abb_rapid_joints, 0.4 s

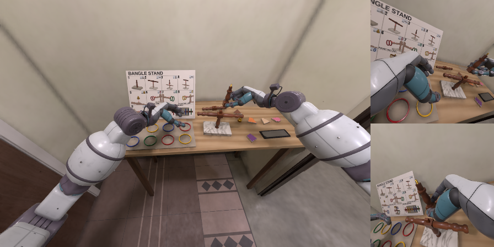R joints 66 52 -32 105 80 -43 46, 790 -180 181, 5 82 -57, 100 -1 7, 8, tips 23 37 153, 26 75 155, 9 56 79. L joints 50 36 -23 125 41 -59 75, 692 60 141, 15 -81 -57, -98 -18 0, 67, tips 22 -14 153, 30 -102 155, 6 -102 155. Torso joints 400. Base. Camera 230 6 555, 72 5 -70, 7 -100 0
T_ROB_R: MoveAbsJ [66.4,52.0,-32.1,105.0,79.9,-42.7,46.4], vmax, fine, tool0;
T_ROB_R: g_MoveTo 7.8;
T_ROB_R: Set_thumb [22.5,37.1,152.6];
T_ROB_R: Set_index [25.6,75.1,155.2];
T_ROB_R: Set_middle [8.7,55.6,78.8];
T_ROB_L: MoveAbsJ [49.9,36.2,-22.9,125.4,41.1,-58.7,74.7], vmax, fine, tool0;
T_ROB_L: g_MoveTo 67.4;
T_ROB_L: Set_thumb [21.5,-14.3,153.3];
T_ROB_L: Set_index [29.8,-101.8,154.8];
T_ROB_L: Set_middle [6.0,-102.3,154.5];
Set_torso [400.2];
Set_base [0.0,0.0,0.0];

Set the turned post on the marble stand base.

T_ROB_R: MoveAbsJ [64.7,52.7,-32.4,109.1,74.5,-41.8,51.2], vmax, fine, tool0;
T_ROB_R: g_MoveTo 0.0;
T_ROB_R: Set_thumb [27.9,62.2,143.9];
T_ROB_R: Set_index [28.4,50.1,145.7];
T_ROB_R: Set_middle [8.7,54.8,79.4];
T_ROB_L: Set_thumb [21.7,-14.1,153.4];
T_ROB_L: Set_index [29.7,-102.0,154.8];
T_ROB_L: Set_middle [5.9,-102.4,154.5];
Set_base [-0.1,0.0,0.0];
